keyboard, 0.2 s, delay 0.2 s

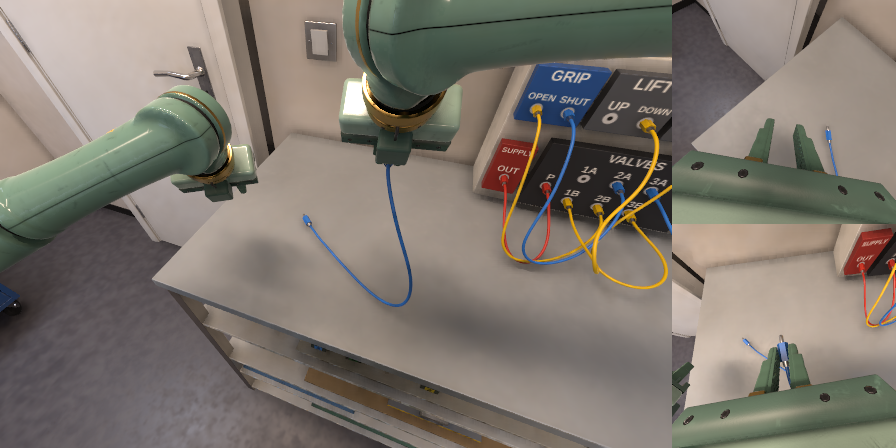R 72 206 329, 11 82 56, 98 0 -18, 13. L -190 318 398, -14 82 56, 97 1 23, 28. Base. Head 0 46. Camera 1287, 0 72 69, 100 0 0

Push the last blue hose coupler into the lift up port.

R> x13 L> d32 f24 w17 q4
